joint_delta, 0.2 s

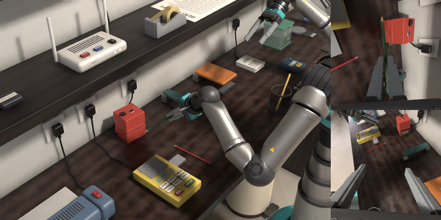R joints 44 47 -18 104 -77 88 -19, 417 -123 311, 13 79 -60, 89 -36 -28, 80. L joints 5 46 2 120 -141 74 107, 465 310 168, 71 -3 -70, 70 -5 71, 6. Torso joints 259. Camera -329 1203 1090, 54 -59 -60, -75 -67 -2

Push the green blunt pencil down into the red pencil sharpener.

L565439520457490524600494
